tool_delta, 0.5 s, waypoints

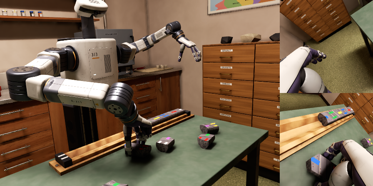R -36 336 704, 0 100 0, 43 0 90, 62, tips 15 8 124, 24 85 125, 6 85 125, -10 40 66, -22 39 59. L 283 100 1344, 0 100 0, -78 0 63, 96, tips 15 12 123, 21 -106 124, 4 -106 125, -13 -107 122, -28 -104 102. Base. Camera 366, -1 21 98, 100 6 0

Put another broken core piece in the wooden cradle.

R500500500500500500467t500514500i500487500m500489500r500500500l501500499 L500500500 B500500500
